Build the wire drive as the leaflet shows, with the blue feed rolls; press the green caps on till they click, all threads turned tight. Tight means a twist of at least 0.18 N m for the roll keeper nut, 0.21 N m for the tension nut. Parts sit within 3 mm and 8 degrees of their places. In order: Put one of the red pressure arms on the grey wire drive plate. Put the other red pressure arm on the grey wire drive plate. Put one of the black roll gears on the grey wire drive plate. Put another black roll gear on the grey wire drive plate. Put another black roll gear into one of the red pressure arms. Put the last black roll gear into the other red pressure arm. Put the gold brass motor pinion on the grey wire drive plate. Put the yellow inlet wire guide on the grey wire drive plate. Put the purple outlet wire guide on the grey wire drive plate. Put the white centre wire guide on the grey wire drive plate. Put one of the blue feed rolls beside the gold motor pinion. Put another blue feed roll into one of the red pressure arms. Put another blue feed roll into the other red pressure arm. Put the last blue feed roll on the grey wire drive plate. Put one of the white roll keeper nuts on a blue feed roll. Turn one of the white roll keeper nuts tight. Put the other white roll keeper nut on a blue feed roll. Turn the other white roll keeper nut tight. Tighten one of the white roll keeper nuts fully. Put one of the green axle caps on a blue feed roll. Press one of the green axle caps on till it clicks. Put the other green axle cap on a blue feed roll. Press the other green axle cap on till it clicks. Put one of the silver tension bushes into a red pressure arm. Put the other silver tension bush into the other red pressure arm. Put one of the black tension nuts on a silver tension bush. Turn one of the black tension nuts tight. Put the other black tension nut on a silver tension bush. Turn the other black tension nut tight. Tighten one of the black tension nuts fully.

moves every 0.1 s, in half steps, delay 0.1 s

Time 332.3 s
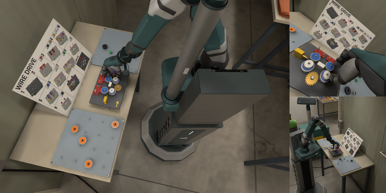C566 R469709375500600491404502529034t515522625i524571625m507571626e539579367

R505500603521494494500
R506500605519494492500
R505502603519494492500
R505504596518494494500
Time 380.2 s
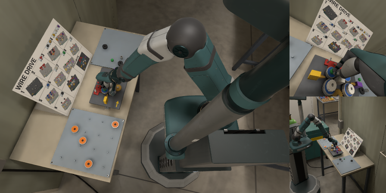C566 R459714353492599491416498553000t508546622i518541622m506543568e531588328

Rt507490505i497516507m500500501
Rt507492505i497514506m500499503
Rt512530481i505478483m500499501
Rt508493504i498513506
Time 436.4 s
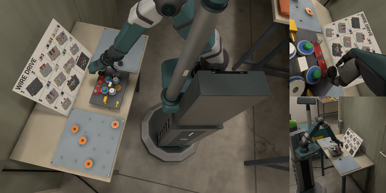C566 R449716377494596528402500479025t510517624i515570625m507544574e525589365

R519500475500496500500t507509500
R551500500498502501500t505511500
R539498520498506501500t501505500
R501498530500506500500
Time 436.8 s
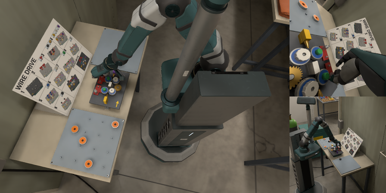C566 R454716372493596527403500476019t516524624i515571625m507544574e527587363

R488502540500508500500t499498500
R499502550500510500500t498497500i499496500
R484500531i500494500
R451498503500498500500i500492499
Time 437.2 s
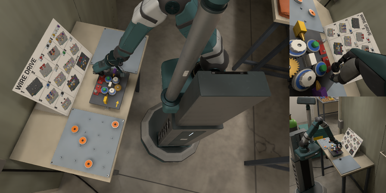C566 R454716379494596528402500481022t516524625i515577626m507544574e527587366

R461500480500494500500i500497500
R499502470500494500500i500500499
R511498463500492500500t503505499i500501500
R501498456500490500500t506506500i500501500
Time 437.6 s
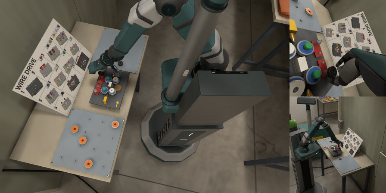C566 R449716377494596528402500479025t510517625i515570625m507544574e525589366

R519500472500496500500t507509499
R551500500498502501500t505512499
R540498522498506501500t502506499
R502498532500506500500t499500500
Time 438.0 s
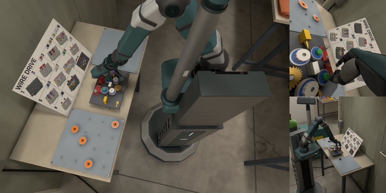C566 R454716372493596528403500476019t516524624i515571625m507544574e527587363

R488502540500508500500t498497501
R497502548500510500500i499495499
R484500531t499498500i499493499
R451498503500498500500i500492499
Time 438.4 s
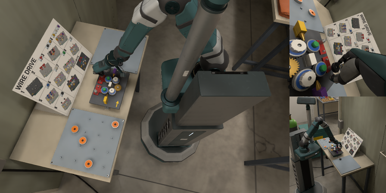C566 R454716379494596528402500481022t515523625i515576626m507544574e527588366

R461500480500494500500i500497500
R499500470500494500500i500501500
R511498463500492500500t503505500
R502498455500492500500t506507500
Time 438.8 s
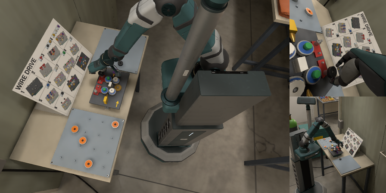C566 R449716377494596528402500479025t510517624i515570625m507544574e525589365

R520500474t507509499
R551500500500502500500t505512499
R539498520500506500500t501505499
R501498530500506500500t499499500
